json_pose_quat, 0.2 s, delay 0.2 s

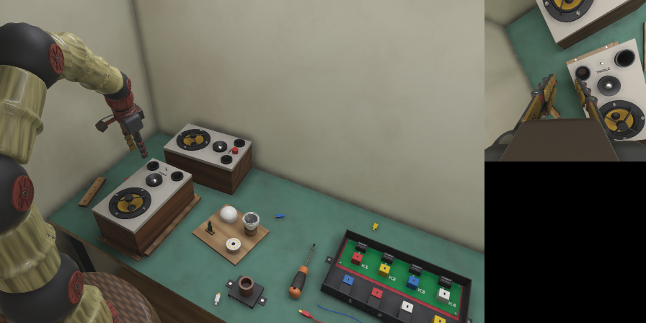R 532 367 198, 19 12 -97, -22 -96 -16, 44. Base. Camera -31 -477 954, 61 45 -65, 59 -81 0
{"arm": {"position": [0.532, 0.367, 0.198], "rotation": [0.073, -0.987, 0.117, -0.086], "gripper": 0.044}, "base": [0.000, 0.000, 0.000]}

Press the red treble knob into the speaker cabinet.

{"arm": {"position": [0.518, 0.434, 0.167], "rotation": [0.051, -0.997, 0.021, -0.063]}}
